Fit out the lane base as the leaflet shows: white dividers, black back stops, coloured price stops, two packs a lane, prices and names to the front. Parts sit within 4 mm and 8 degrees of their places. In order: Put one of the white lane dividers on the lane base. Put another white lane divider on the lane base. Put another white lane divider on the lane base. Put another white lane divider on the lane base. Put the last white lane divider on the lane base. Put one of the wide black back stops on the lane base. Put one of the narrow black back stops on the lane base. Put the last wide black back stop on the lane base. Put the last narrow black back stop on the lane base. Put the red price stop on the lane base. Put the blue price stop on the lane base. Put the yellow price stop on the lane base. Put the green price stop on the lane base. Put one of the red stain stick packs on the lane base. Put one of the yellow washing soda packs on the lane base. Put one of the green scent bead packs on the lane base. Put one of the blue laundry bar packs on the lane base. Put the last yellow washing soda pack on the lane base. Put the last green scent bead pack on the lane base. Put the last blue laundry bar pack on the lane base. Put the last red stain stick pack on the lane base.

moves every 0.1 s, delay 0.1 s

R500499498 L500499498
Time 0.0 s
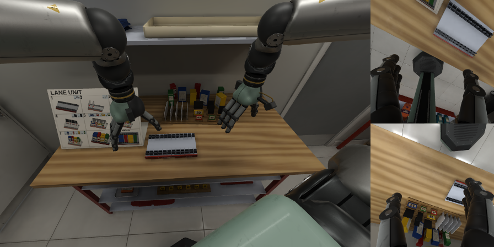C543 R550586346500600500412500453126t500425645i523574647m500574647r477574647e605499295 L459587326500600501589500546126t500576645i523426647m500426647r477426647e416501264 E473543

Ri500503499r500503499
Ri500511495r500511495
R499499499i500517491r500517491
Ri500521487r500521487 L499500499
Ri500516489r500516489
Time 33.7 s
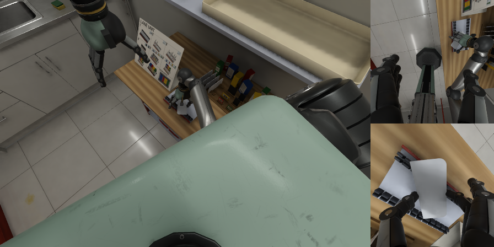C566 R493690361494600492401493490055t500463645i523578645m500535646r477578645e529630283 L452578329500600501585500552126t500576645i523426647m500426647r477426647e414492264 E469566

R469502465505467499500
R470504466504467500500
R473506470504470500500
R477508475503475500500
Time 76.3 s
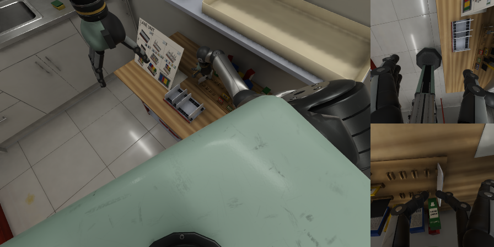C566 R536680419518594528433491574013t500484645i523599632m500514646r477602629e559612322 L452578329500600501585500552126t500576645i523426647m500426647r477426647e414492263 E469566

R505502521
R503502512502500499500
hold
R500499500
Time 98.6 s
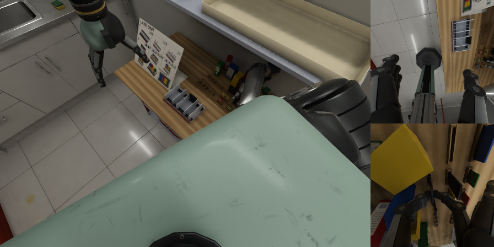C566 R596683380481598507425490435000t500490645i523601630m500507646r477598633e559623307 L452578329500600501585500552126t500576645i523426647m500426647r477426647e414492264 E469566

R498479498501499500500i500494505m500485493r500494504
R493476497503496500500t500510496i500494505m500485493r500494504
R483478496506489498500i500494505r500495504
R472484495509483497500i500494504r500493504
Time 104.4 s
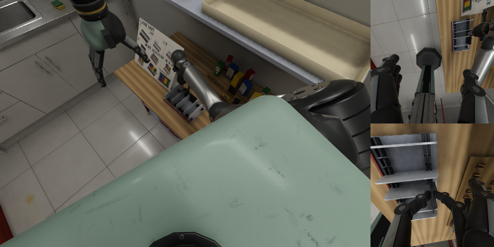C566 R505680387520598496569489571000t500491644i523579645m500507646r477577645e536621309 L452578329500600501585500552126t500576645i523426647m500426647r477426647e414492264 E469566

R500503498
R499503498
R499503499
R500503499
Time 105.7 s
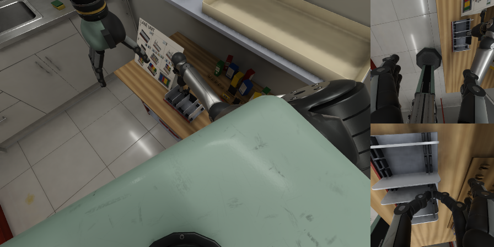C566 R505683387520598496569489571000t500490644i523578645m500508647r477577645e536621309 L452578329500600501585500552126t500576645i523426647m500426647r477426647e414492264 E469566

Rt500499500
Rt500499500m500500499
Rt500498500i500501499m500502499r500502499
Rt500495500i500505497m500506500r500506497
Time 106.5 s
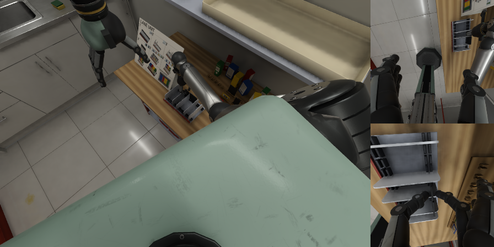C566 R505680387520598496569489571013t500484645i523593637m500514646r477593636e536621309 L452578329500600501585500552126t500576645i523426647m500426647r477426647e414492264 E469566

R505484499501507500500i500509493m500501500r500508494
R512488500502514500500r500505496
R519493501504522501500i500502498
R524496501505528501500
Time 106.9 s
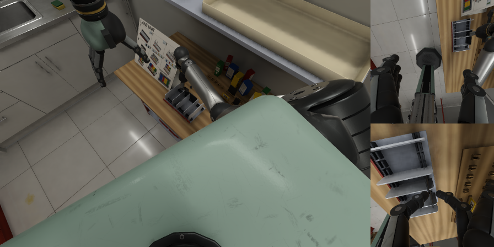C566 R510675388518598496583487555014t500484645i523602630m500515647r477602630e539622308 L452578329500600501585500552126t500576645i523426647m500426647r477426647e415492264 E469566

R528498501505532501500
R529499502505534501500i500503497
R529499502504535501500
R529499502504535501500
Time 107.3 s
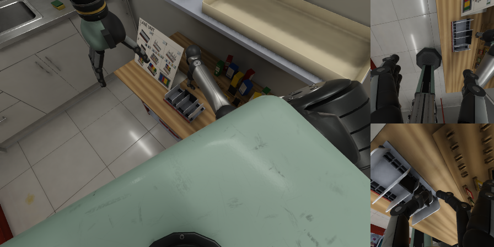C566 R522675389513599495599487507014t500484645i523600631m500515647r477602629e544623307 L452578329500600501585500552126t500576645i523426647m500426647r477426647e414492264 E469566

R529499502504535500500
R530500501503536500500i500503497e508501499
R529499501503535500500
R529499502503535500500
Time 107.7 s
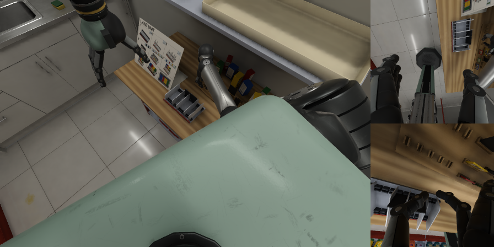C566 R535675390509599494589489455014t500484645i523601631m500515647r477602629e548624305 L452578329500600501585500552126t500576645i523426647m500426647r477426647e414492264 E469566

R529499502502535500500
R529499502502535501500
R528499502502535501500
R529499502501535500500
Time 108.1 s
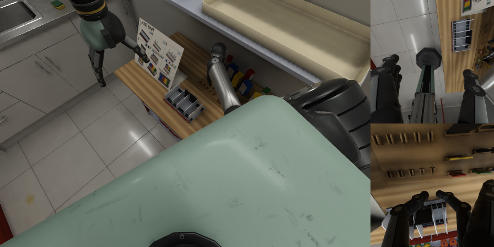C566 R548675392504600494553493416014t500484645i523600631m500515647r477602629e552623307 L452578329500600501585500552126t500576645i523426647m500426647r477426647e414492264 E469566

R529499502500535500500
R528499502500534500500
R529499502500535500500
R529498502500535500500
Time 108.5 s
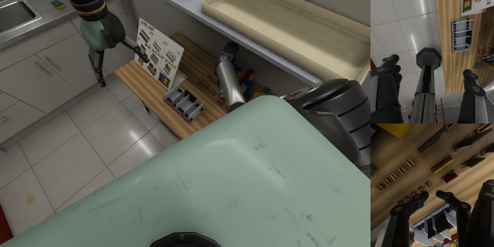C566 R560675393500600494503494400014t500484645i523600631m500515647r477602629e555621310 L452578329500600501585500552126t500576645i523426647m500426647r477426647e414492264 E469566

R529499502499535500500
R529499502498534500500
R529499502498534500500
R528500502499533500500
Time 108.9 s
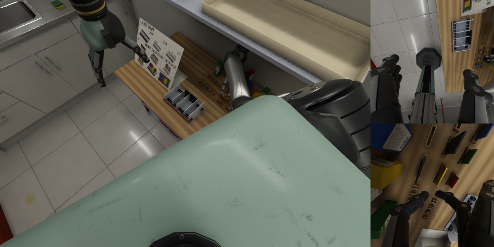C566 R573675394495600493452492413014t500484645i523600631m500515647r477602629e558617316 L452578329500600501585500552126t500576645i523426647m500426647r477426647e414492264 E469566

R526501502499530500500e501482522
R520502501498523500500
R512503501499515500500
R505503499499507499500
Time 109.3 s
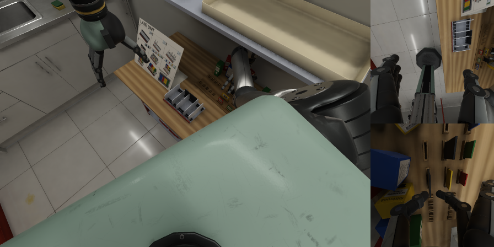C566 R582677395492599494425490435014t500484645i523600631m500515647r477602629e558612322 L452578329500600501585500552126t500576645i523426647m500426647r477426647e414492263 E469566

R501500498
hold
hold
hold
hold
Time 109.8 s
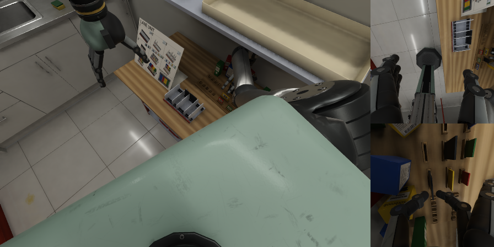C566 R582677395493600493423490436014t500484645i523600631m500515647r477602629e558611323 L452578329500600501585500552126t500576645i523426647m500426647r477426647e414492264 E469566

R499505497
R499511496t500501500i500502498m500498500e490496506
R499513497t500504500m500495500e489495507
R499511499501500500500e490496506
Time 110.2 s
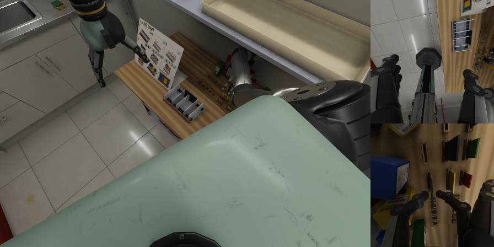C566 R582682395492599493424490436011t500485645i523600632m500514647r477602629e555611324 L452578329500600501585500552126t500576645i523426647m500426647r477426647e414492264 E469566

R499507498t500504500m500495500
Rt500504500m500495500
Rt500504500m500495500
Rt500504500m500495500
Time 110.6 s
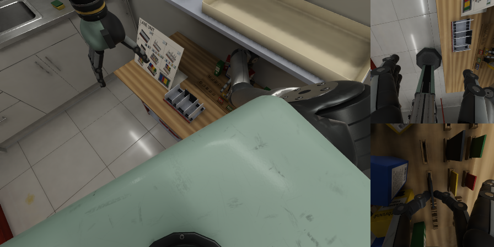C566 R582684395492600494423490436002t500489645i523600632m500508647r477602629e554610324 L452578329500600501585500552126t500576645i523426647m500426647r477426647e414492264 E469566

Rt500501499m500497498
R500498499t500505497i500501499m500491495r500497503
R500492499t500509495i500498502m500485492r500494505
R500486498t500510496i500495504m500485493
R497484497500497500500i500493505r500494505
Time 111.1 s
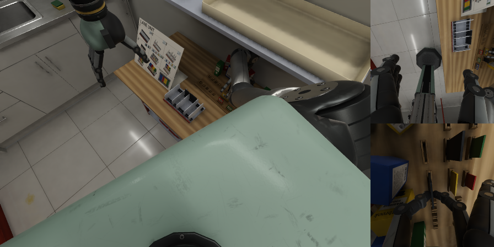C566 R582682395493600494424490436000t500490644i523598633m500507646r477599633e555611324 L452578329500600501585500552126t500576645i523426647m500426647r477426647e414492263 E469566

R492484498500493499500i500494505r500494505
R483486498500485499500i500494504r500493505
R475488497501477498500i500493504r500493505
R468491496501471498500
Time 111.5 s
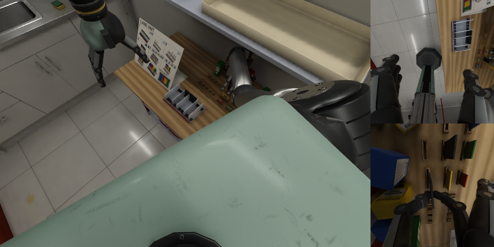C566 R577676395495600493435492425000t500490644i523590639m500507646r477591638e558613321 L452578329500600501585500552126t500576645i523426647m500426647r477426647e414492264 E469566

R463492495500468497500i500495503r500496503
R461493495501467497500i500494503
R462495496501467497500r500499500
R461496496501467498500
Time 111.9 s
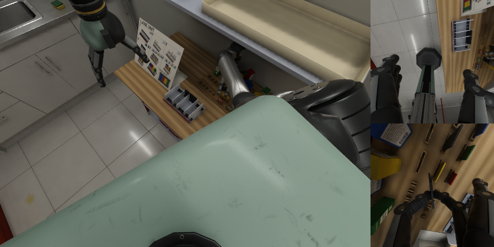C566 R562674394504600494477495403000t500490644i523583643m500507646r477587641e557617316 L452578329500600501585500552126t500576645i523426647m500426647r477426647e414492264 E469566

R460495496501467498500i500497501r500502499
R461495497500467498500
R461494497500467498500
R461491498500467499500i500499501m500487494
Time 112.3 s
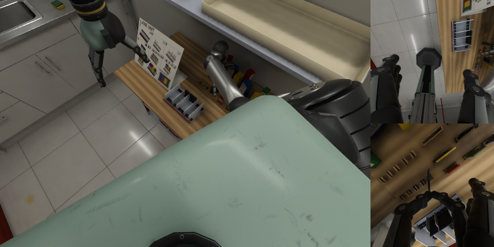C566 R545672393511599497527494404000t500492644i523579645m500504645r477586642e554619313 L452578329500600501585500552126t500576645i523426647m500426647r477426647e414492264 E469566

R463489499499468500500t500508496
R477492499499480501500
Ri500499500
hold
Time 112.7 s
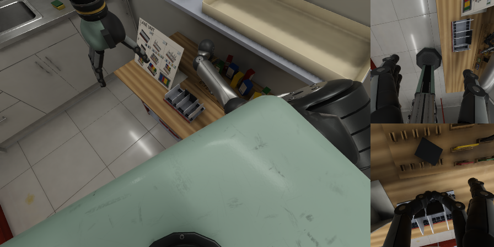C566 R532670393512599500560493420000t500492644i523578645m500504645r477587641e552620313 L452578329500600501585500552126t500576645i523426647m500426647r477426647e414492264 E469566

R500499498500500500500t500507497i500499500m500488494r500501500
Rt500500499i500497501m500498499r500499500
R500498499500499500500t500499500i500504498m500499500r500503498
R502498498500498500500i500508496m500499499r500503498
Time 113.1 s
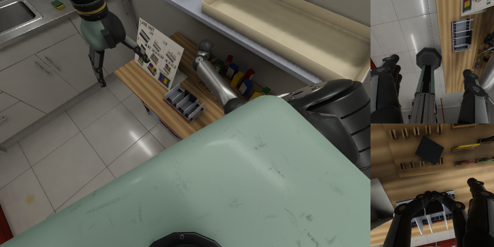C566 R532670393512599500560493421000t500491644i523576646m500505646r477587641e551620313 L452578329500600501585500552126t500576645i523426647m500426647r477426647e414492264 E469566

R504499497500495501500t500499500i500510495m500500499r500503498
R507502496499490502500t500490501i500511494m500511501r500505496
R509504495498486503500t500477501i500516490m500526502r500508494
R511504493498484503500t500472500i500516489m500531501r500510492
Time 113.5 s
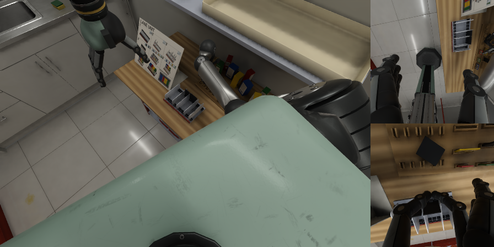C566 R535670392510599500569493428007t500486645i523588640m500510646r477592638e552621310 L452578329500600501585500552126t500576645i523426647m500426647r477426647e414492264 E469566

R513503493498483504500t500478500i500512491r500509492
R514503493497484504500
R514503494497484505500t500495500m500504500r500504497
R513504494498483505500t500498500m500501500
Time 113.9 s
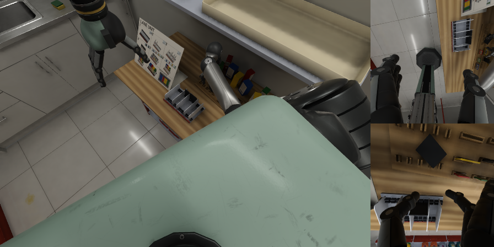C566 R540672390505600497585495447057t500462645i523602630m500537647r477601630e552624306 L452578329500600501585500552126t500576645i523426647m500426647r477426647e414492264 E469566

R513505495499483505500
R513506497499484505500
R512508500499484505500
R513509505499484505500
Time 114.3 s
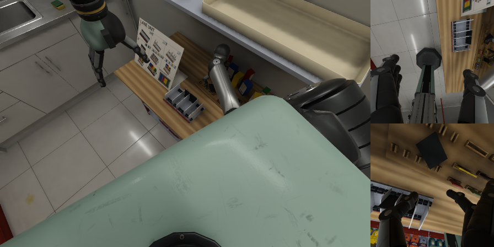C566 R546675389498600495596501471059t500461645i523603629m500537647r477603629e550625304 L452578329500600501585500552126t500576645i523426647m500426647r477426647e414492264 E469566

R513509512500484504500
R512510521500483504500
R511510527500484504500
R509510528501488504500
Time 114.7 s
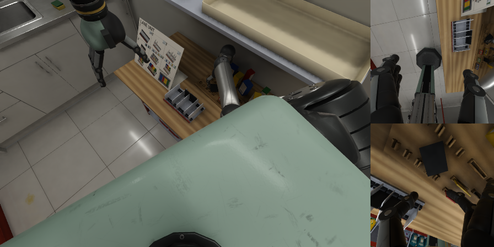C566 R551680396492599492600507495059t500461645i523603629m500537647r477603629e546619314 L452578329500600501585500552126t500576645i523426647m500426647r477426647e414492264 E469566

R506510522501491503500
R503510513501495501500
R501507505501498500500
R501503500
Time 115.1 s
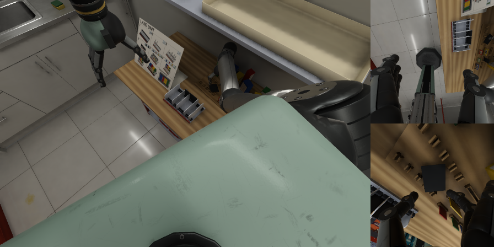C566 R553686404490599491599511507059t500461645i523603629m500537647r477603629e546613321 L452578329500600501585500552126t500576645i523426647m500426647r477426647e414492263 E469566

R500499499501500500500
hold
hold
R499502498500500499500
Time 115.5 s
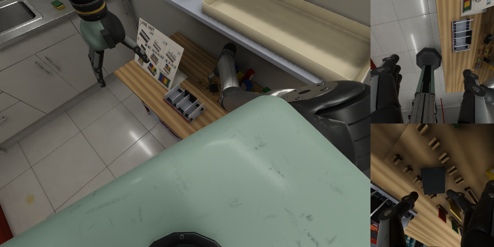C566 R554686405489599491599511507059t500461645i523603629m500537647r477603629e546613322 L452578329500600501585500552126t500576645i523426647m500426647r477426647e414492264 E469566

R498505497499500498500
R498509497499500498500
R499513497499500498500
R499513498
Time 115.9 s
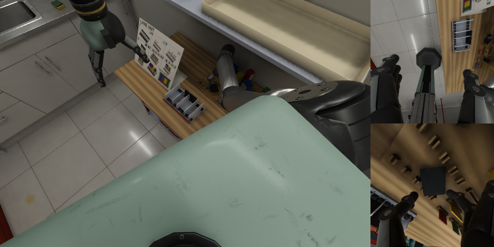C566 R553690404492599490599509507059t500461645i523603629m500537647r477603629e546612323 L452578329500600501585500552126t500576645i523426647m500426647r477426647e414492264 E469566

R499510498
R499505498
hold
hold
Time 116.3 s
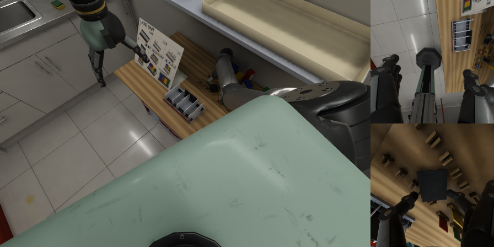C566 R553694404492599490599508507059t500461645i523603629m500537647r477603629e545611324 L452578329500600501585500552126t500576645i523426647m500426647r477426647e414492263 E469566

hold
hold
hold
R500498498
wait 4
R500499499
R500500499
R500500498
